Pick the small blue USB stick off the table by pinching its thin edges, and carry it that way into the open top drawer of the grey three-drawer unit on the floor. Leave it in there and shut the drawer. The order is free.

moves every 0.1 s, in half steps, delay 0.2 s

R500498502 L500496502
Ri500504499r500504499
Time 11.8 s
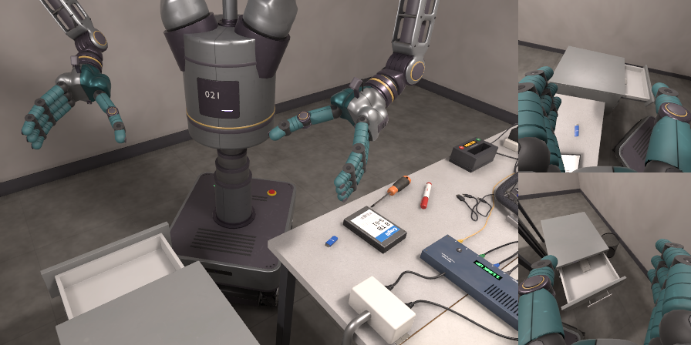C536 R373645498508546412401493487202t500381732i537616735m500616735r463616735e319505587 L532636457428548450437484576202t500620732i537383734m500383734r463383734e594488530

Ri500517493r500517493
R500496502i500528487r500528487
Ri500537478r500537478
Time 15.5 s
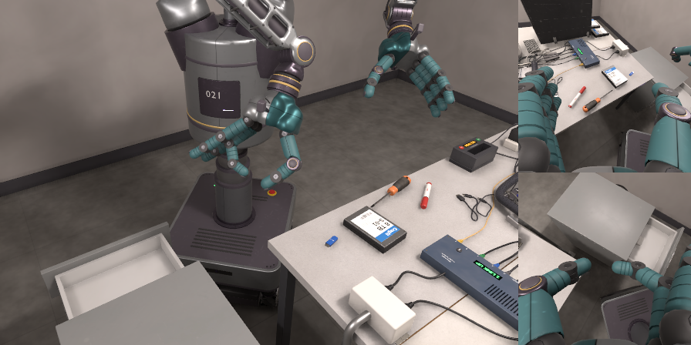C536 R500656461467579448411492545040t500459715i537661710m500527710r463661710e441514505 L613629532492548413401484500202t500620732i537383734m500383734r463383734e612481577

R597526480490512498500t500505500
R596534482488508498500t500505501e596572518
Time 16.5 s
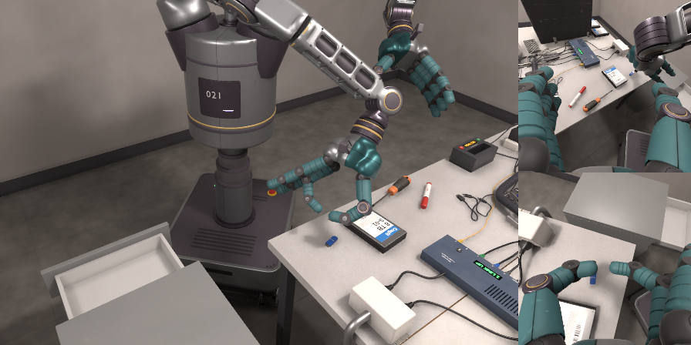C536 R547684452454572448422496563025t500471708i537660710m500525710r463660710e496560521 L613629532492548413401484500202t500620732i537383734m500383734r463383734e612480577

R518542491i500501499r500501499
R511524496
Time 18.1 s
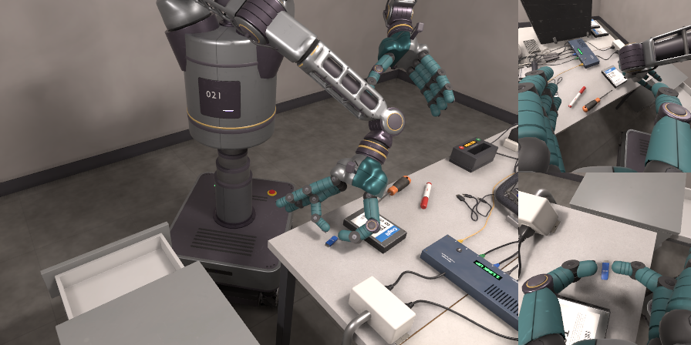C536 R552694450457571444421500561027t500471708i537664706m500526711r463664706e501570525 L613628532492548413401484500202t500620732i537383734m500383734r463383734e612480577

R497504504
R497504504
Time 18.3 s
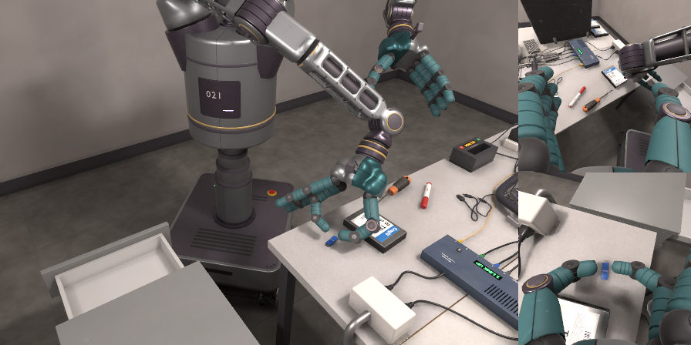C536 R552694450457571444421500561027t500471708i537664706m500526711r463664706e501570525 L613628532492548413401484500202t500620732i537383734m500383734r463383734e612480577

R499506504
R499506506
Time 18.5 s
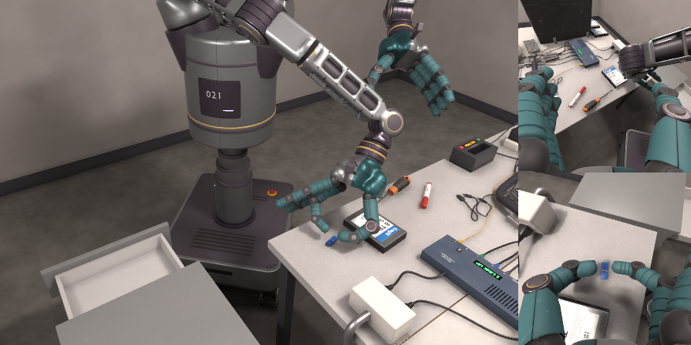C536 R552695450457571444421500561027t500471708i537664706m500526711r463664706e501571526 L613628532492548413401484500202t500620732i537383734m500383734r463383734e612480577

R499506506
R497504506
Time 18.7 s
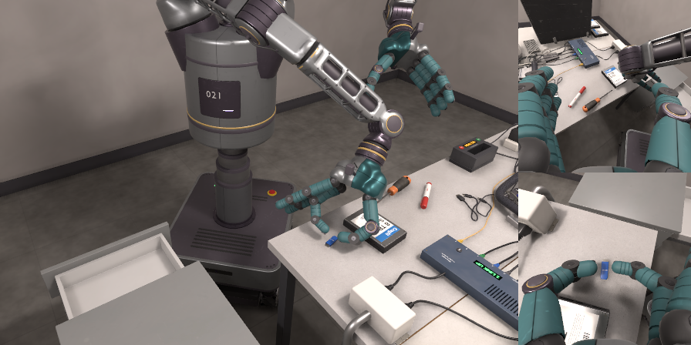C536 R552696450457571444421500561027t500471708i537664706m500526711r463664706e501571526 L613628532492548413401484500202t500620732i537383734m500383734r463383734e612480577

R497506504
R497506504
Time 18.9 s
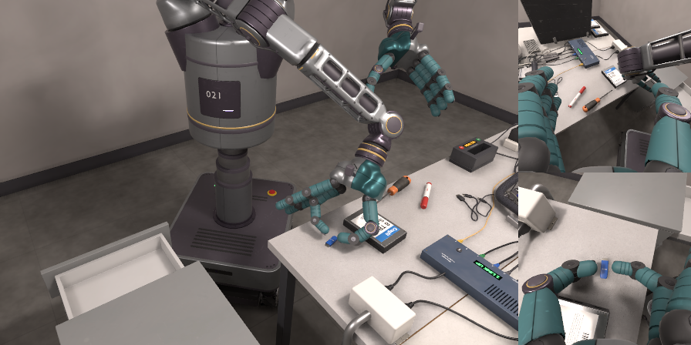C536 R552697451457571444421500561027t500471708i537664706m500526711r463664706e501572526 L613628532492548413401484500202t500620732i537383734m500383734r463383734e612480577

R497508504
R500506502
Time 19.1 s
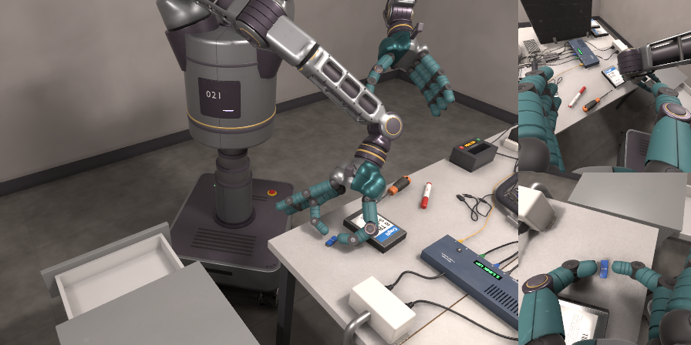C536 R552699451457571444421500561027t500471708i537664706m500526711r463664706e502574527 L613628532492548413401484500202t500620732i537383734m500383734r463383734e612480577

R498506502
R498506502
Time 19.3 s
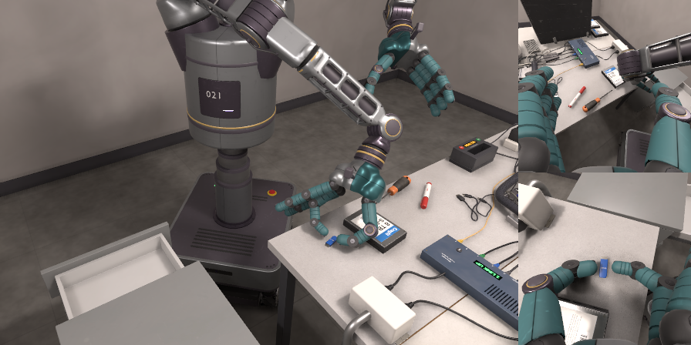C536 R552700451457571444421500561027t500471708i537664706m500526711r463664706e502574527 L613628532492548413401484500202t500620732i537383734m500383734r463383734e612480577

R498508502
R500508502
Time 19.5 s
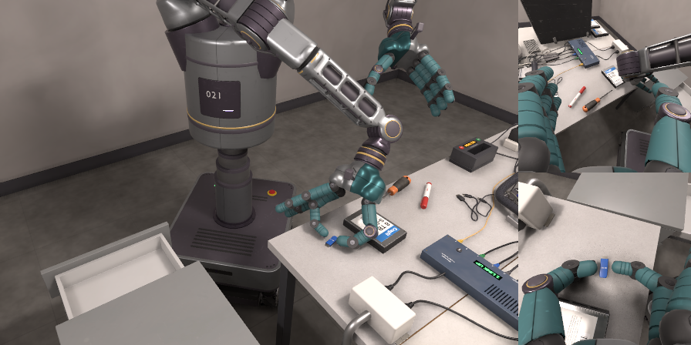C536 R552700451457571444421500561027t500471708i537664706m500526711r463664706e502575527 L613628532492548413401484500202t500620732i537383734m500383734r463383734e612480577

R497494504
hold
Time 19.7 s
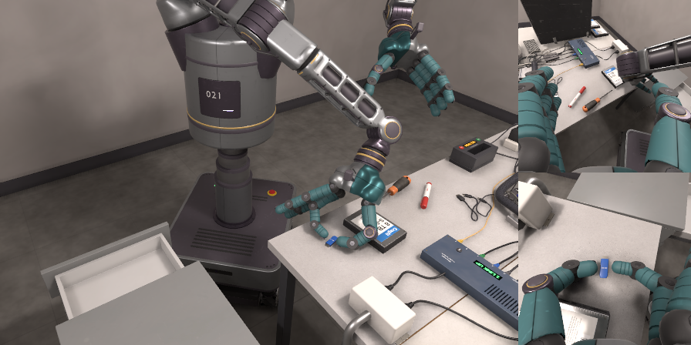C536 R552701450457571444421500561026t500472707i537664706m500526711r463664706e502576528 L613628532492548413401484500202t500620732i537383734m500383734r463383734e612480577

hold
hold
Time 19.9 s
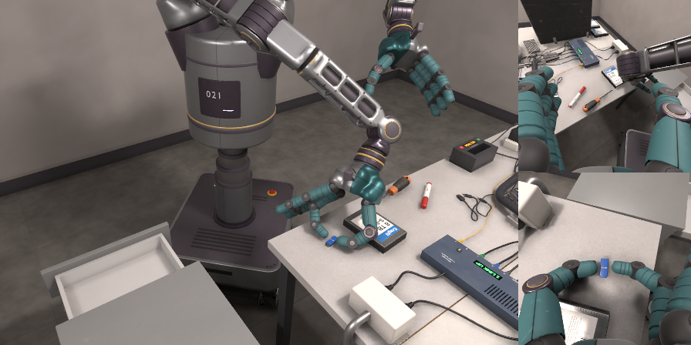C536 R552701451457571444421500561027t500472708i537664706m500526711r463664706e502576528 L613628532492548413401484500202t500620732i537383734m500383734r463383734e612480577

hold
hold
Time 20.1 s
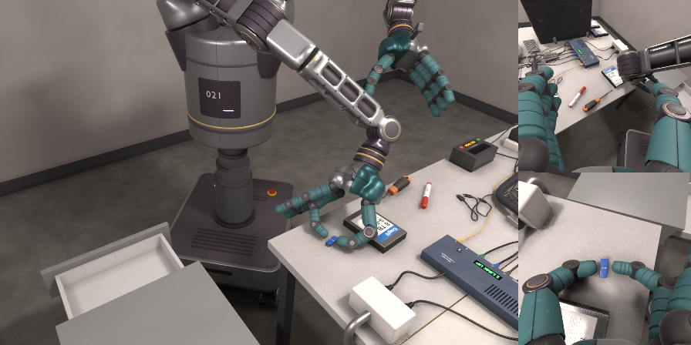C536 R552701451457571444421500561027t500471708i537664706m500526711r463664706e502575527 L613628532492548413401484500202t500620732i537383734m500383734r463383734e612480577

Rt500505500m500495500
hold
Rt500505500m500495500
Rt500504500m500495500
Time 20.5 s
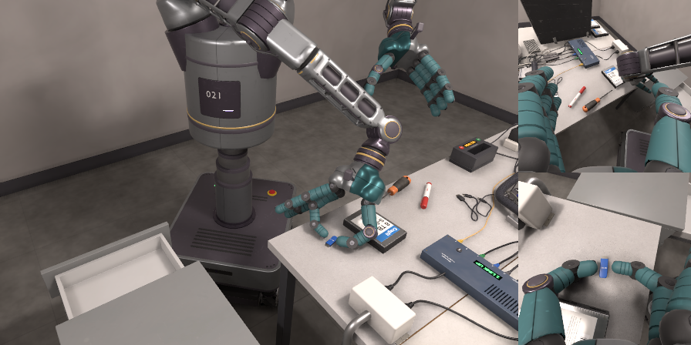C536 R552701451457571444421500561025t500472708i537664706m500526711r463664706e502575527 L613628532492548413401484500202t500620732i537383734m500383734r463383734e612480577

Rt500503500m500495500
Rt500503500m500495500
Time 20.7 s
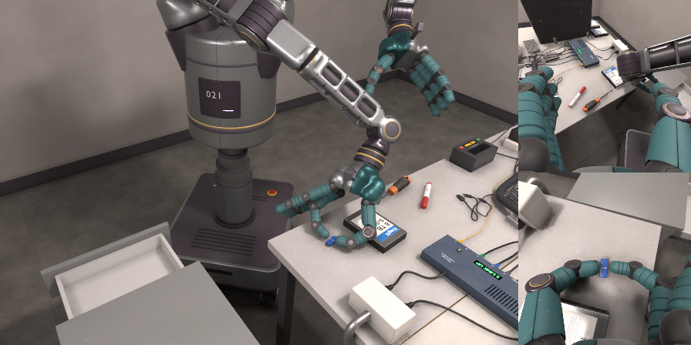C536 R552701451457571444421500561018t500476708i537664706m500522710r463664706e502575527 L613628532492548413401484500202t500620732i537383734m500383734r463383734e612480577

Rt500504500m500495500
Rt500504499m500495500
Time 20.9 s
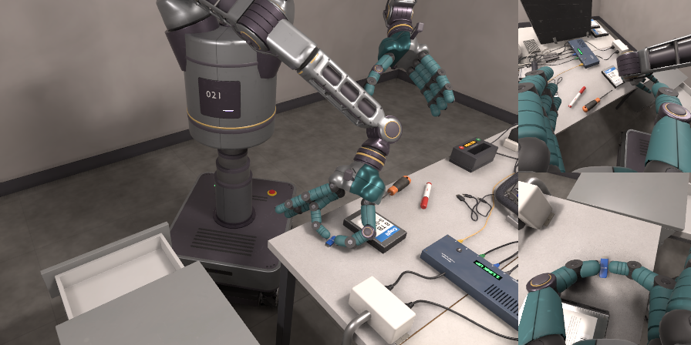C536 R552701451457571444421500561013t500477708i537664706m500519711r463664706e502575527 L613628532492548413401484500202t500620732i537383734m500383734r463383734e612480577

Rt500504499m500495500
Rt500501498i500499501m500497498r500499501
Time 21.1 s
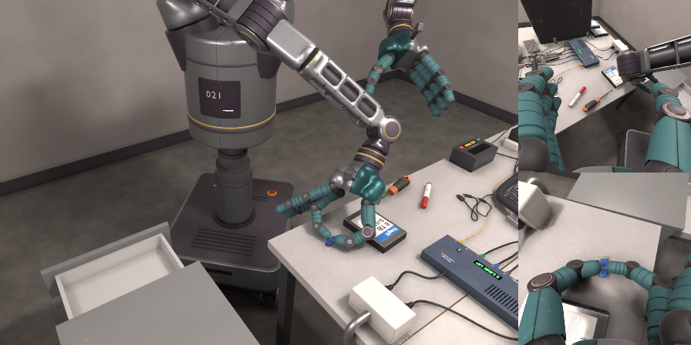C536 R552701451457571444421500561009t500479708i537664706m500516711r463664706e502575527 L613628532492548413401484500202t500620732i537383734m500383734r463383734e612480577

Rt500502497i500495504m500495496r500495504
Ri500490508r500490508
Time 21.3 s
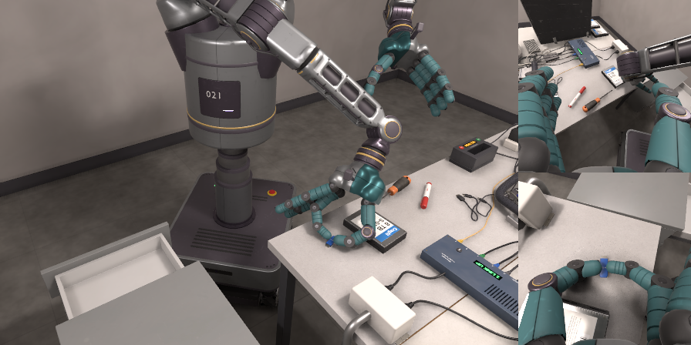C536 R552701451457571444421500561008t500480709i537664706m500516712r463664706e502575527 L613628532492548413401484500202t500620732i537383734m500383734r463383734e612480577

Rt500502499i500490508m500497498r500490508
Ri500490508r500490508
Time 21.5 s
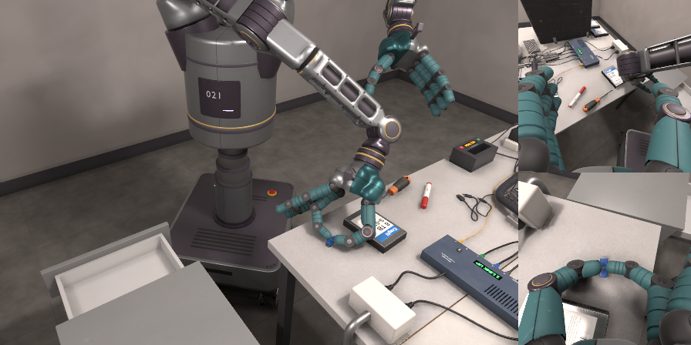C536 R552701451457571444421500561008t500479708i537663708m500515711r463663708e502575527 L613628532492548413401484500202t500620732i537383734m500383734r463383734e612480577

Ri500490507r500490507
Ri500489507r500489507
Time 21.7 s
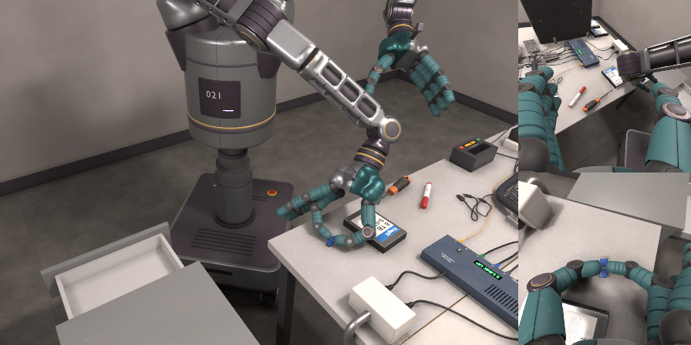C536 R552701451457571444421500561008t500479708i537656713m500515711r463656713e502575527 L613628532492548413401484500202t500620732i537383734m500383734r463383734e612480577

Ri500492506r500492506
Ri500492505r500492505
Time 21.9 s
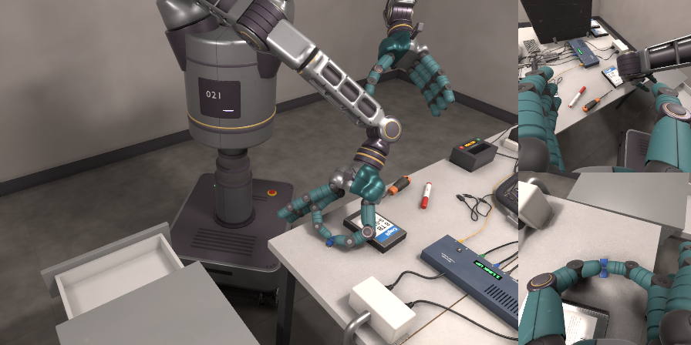C536 R552701451457571444421500561008t500479708i537650718m500515711r463650718e502575527 L613628532492548413401484500202t500620732i537383734m500383734r463383734e612480577

R499496504
Ri500498501r500498501
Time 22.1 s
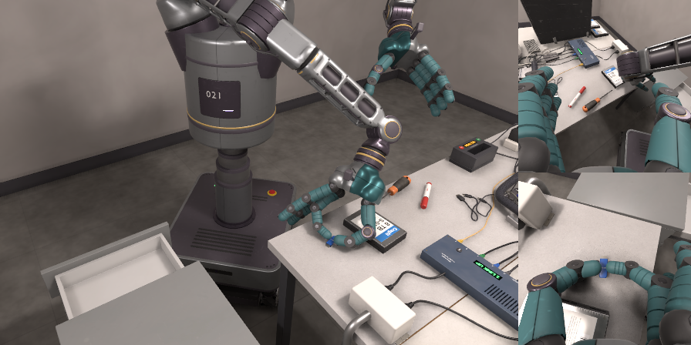C536 R552701451457571444421500561008t500479708i537644722m500515711r463644722e502575527 L613628532492548413401484500202t500620732i537383734m500383734r463383734e612480577

R499496504i500499500r500499500
hold
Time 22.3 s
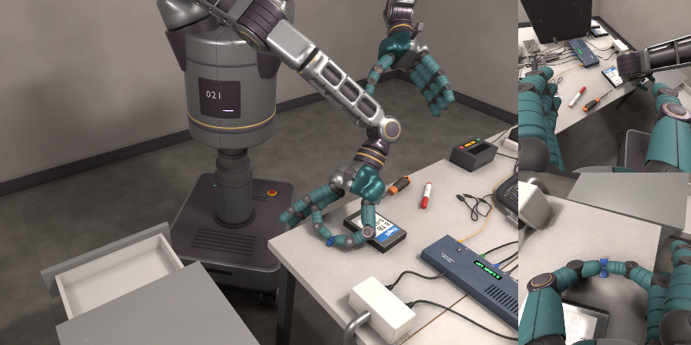C536 R552701451457571444421500561008t500479708i537639725m500515711r463639725e502575527 L613628532492548413401484500202t500620732i537383734m500383734r463383734e612480577

hold
R494482501
R488468500
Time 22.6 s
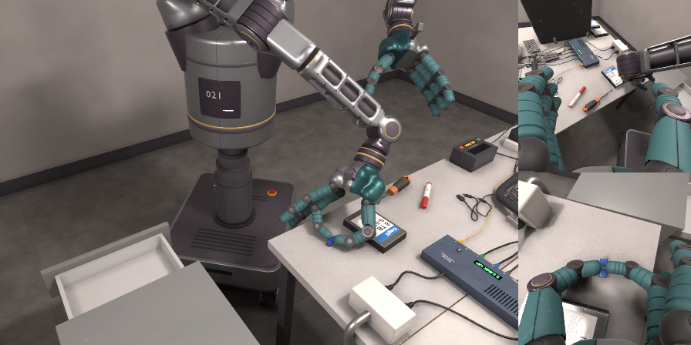C536 R552701451457571444421500561008t500479708i537638725m500515711r463638725e502575527 L613628532492548413401484500202t500620732i537383734m500383734r463383734e612480577

R470454495498500500500m500496498
R453450490t500503498i500497502r500497502
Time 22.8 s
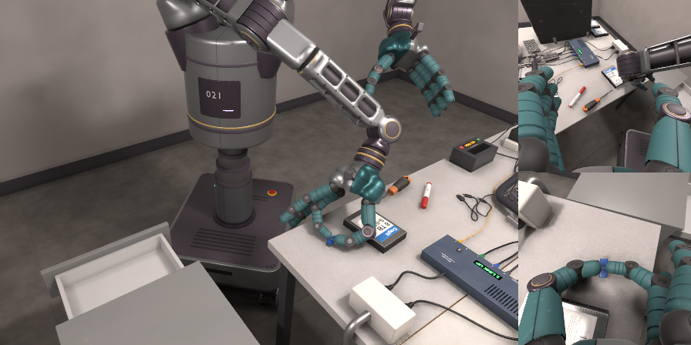C536 R552700451457571444421500561008t500479708i537638725m500515711r463638725e502575527 L613628532492548413401484500202t500620732i537383734m500383734r463383734e612480577

R427448486498500502500i500493504m500495497r500493504
R407452484500498502500t500504498i500491505m500494497r500491505
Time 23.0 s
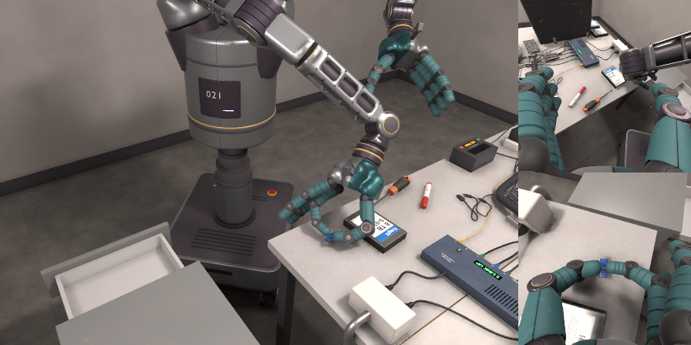C536 R550696451457570443420500560008t500479708i537638725m500515711r463638725e499569524 L613628532492548413401484501202t500620732i537383734m500383734r463383734e612480577

R391462486499498504500i500491504m500493496r500491504
R385472487499500504500t500505497
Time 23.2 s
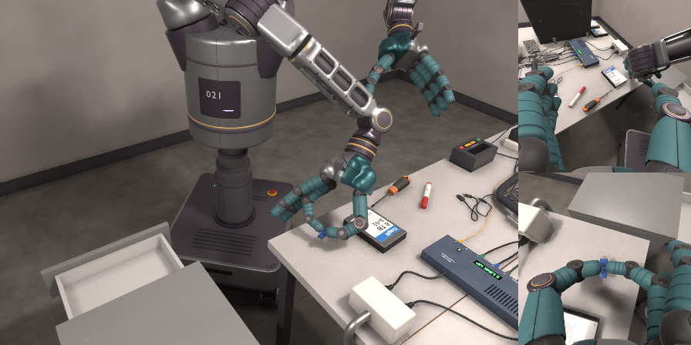C536 R543691449458570442420501560008t500479708i537635727m500515710r463635727e493562519 L613628532491548413401484501202t500620732i537383734m500383734r463383734e612480577

R382482488499500506500i500496502r500496502
R384488490499498506500t500506497i500498501m500492496r500498501
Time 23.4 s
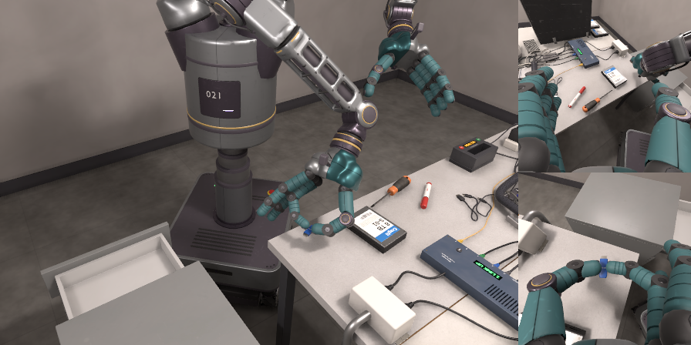C536 R533687447459569440418502558008t500479708i537629730m500515710r463629730e485553513 L613628532491548413401484501202t500620732i537383734m500383734r463383734e612480577

R381496494501496508500i500498501r500498501
R381500496501494508500
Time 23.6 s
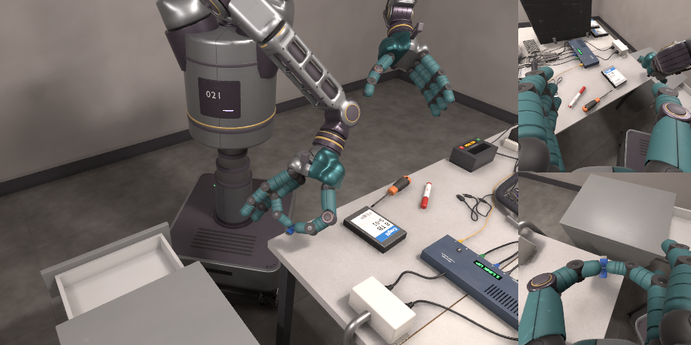C536 R521686446460568439417502556008t500479708i537626731m500515710r463626731e477548509 L613628532491548413401484501202t500620732i537383734m500383734r463383734e612480577

R381506498499492508500
R382510500499490508500e440486482
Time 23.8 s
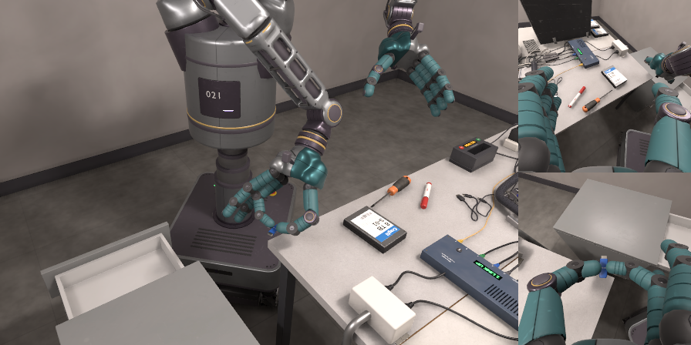C536 R509685445460567437416501554008t500479708i537625732m500515711r463625732e469543506 L613628532491548413401484501202t500620732i537383734m500383734r463383734e612480577

R384516503500488510500t500505498e438496481
R384520505500486510500t500504498m500493497e440500484
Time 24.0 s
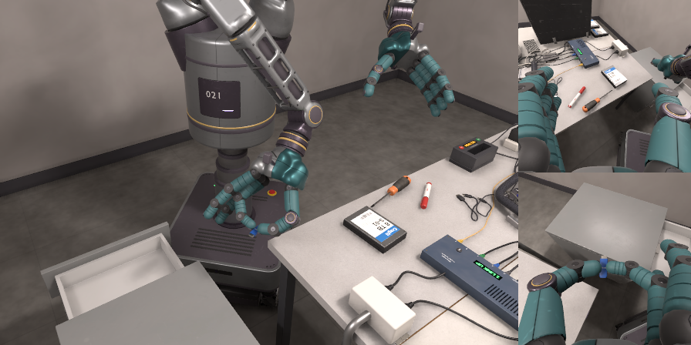C536 R493687445462566435413499550008t500479708i537625732m500515711r463625732e459539503 L612628532491548413401484501202t500620732i537383734m500383734r463383734e612480577

R384524505502484511500t500505497m500492496e442500486
R385528509503482509500e443500488
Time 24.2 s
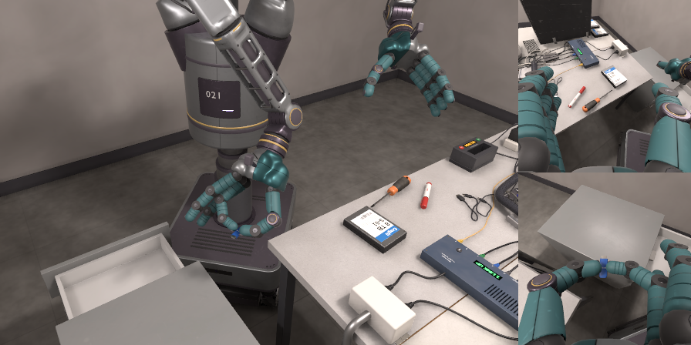C536 R485688445463565433411497546008t500479708i537625732m500515711r463625732e455539502 L612628532491548413401484501202t500620732i537383734m500383734r463383734e612480577

R387530509503480507500
R388536513505478507500
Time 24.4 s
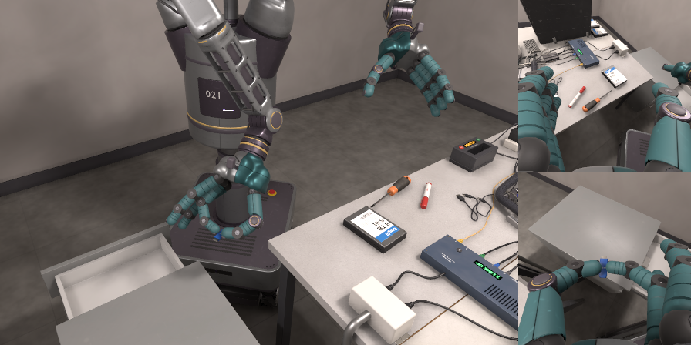C536 R473691445466564431409494540008t500479709i537625732m500515711r463625732e448538500 L613628532491548413401484501202t500620732i537383734m500383734r463383734e612480577

R390540516507478507500
R392544516509478508500
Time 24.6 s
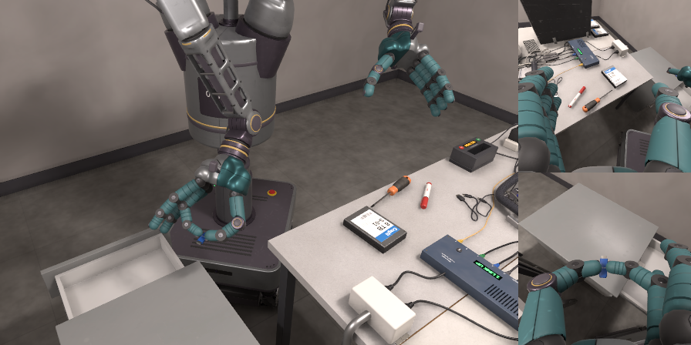C536 R461694445470564429406492533008t500479709i537625732m500515711r463625732e441538499 L613628532491548413401484501202t500620732i537383734m500383734r463383734e612480577

R394548516509476508500
R396552517511476506500
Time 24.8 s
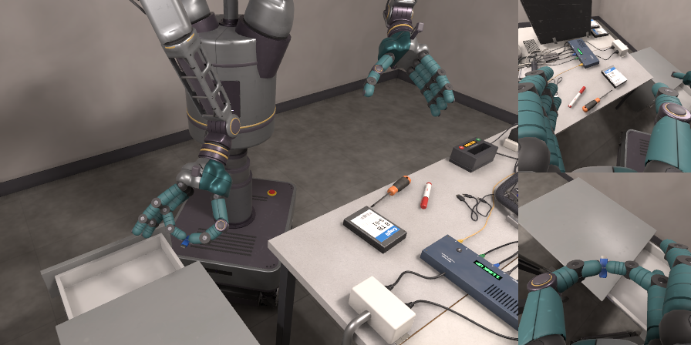C536 R447700447476565428403488522008t500479709i537625732m500515711r463625732e430540498 L613628532492548413401484501202t500620732i537383734m500383734r463383734e612480577

R399556521511476504500
R401560520513478504500
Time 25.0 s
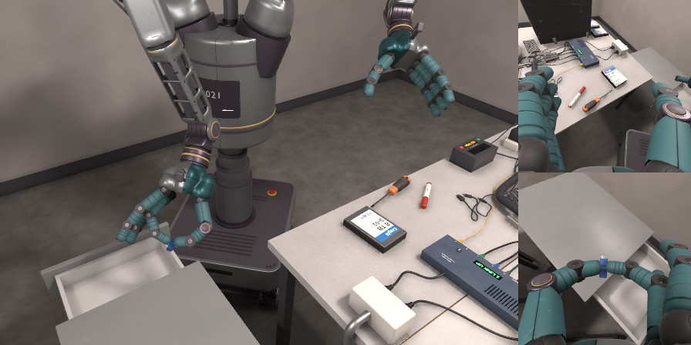C536 R439704448479566428402486515008t500479709i537625732m500515711r463625732e427541497 L613628532492548413401484501202t500620732i537383734m500383734r463383734e612480577

R407566523513478506500
R415572522515478507500e442542504
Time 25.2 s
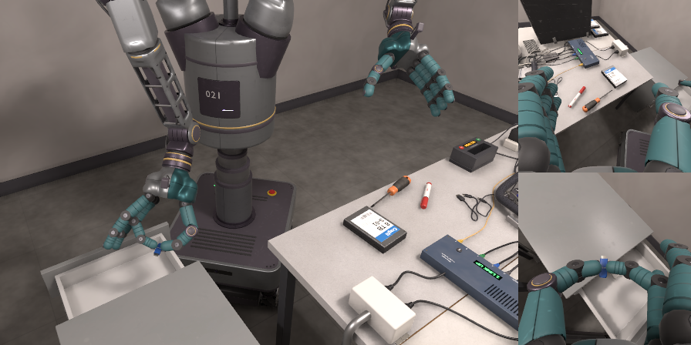C536 R429711450485568429401484505008t500479709i537625732m500515711r463625732e418544497 L613628532492548413401484501202t500620732i537383734m500383734r463383734e612480577

R423580525515478505500e455548504
R431586525515480505500e461556505 Le500502500
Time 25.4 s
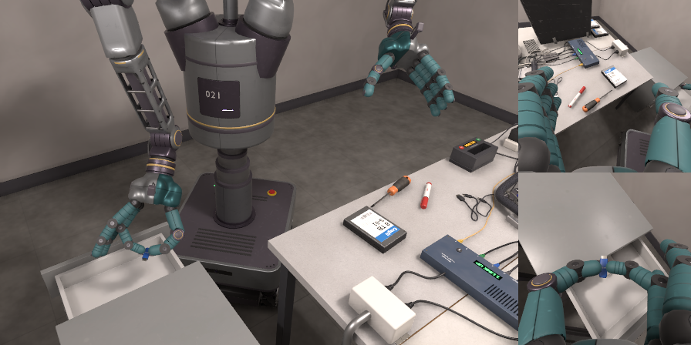C536 R417720452490572431402481494008t500479708i537625732m500515711r463625732e407550498 L612628532492548413401484501202t500620732i537383734m500383734r463383734e612480577

R445592525513482506500
R458596521513484506500
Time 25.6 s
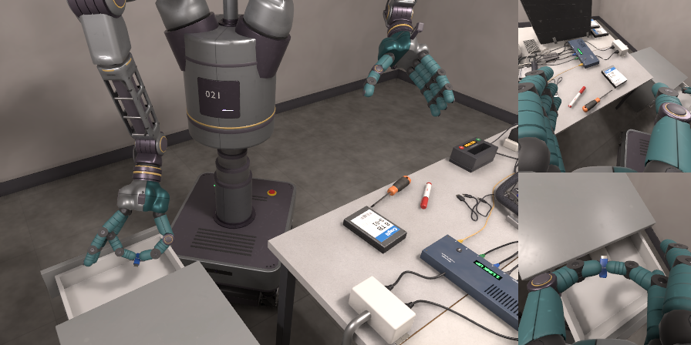C536 R412727454494574433403480486008t500479708i537625732m500515711r463625732e405553498 L613628532492548413401484501202t500620732i537383734m500383734r463383734e612480577

R477592516
R488582512504498503500e507576507
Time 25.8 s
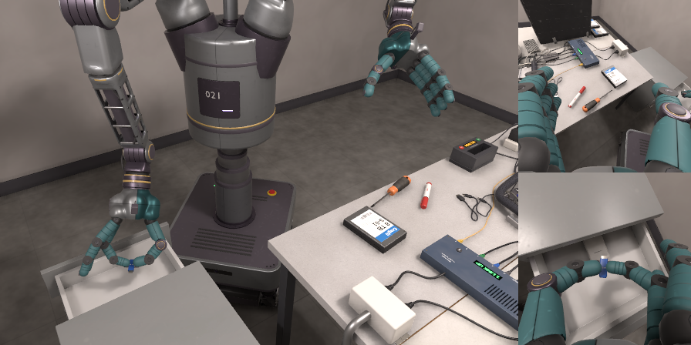C536 R406737457497577437405479479008t500479708i537625732m500515711r463625732e400560499 L612628532492548413401484501202t500620732i537383734m500383734r463383734e612480578

R499560508
R502538502
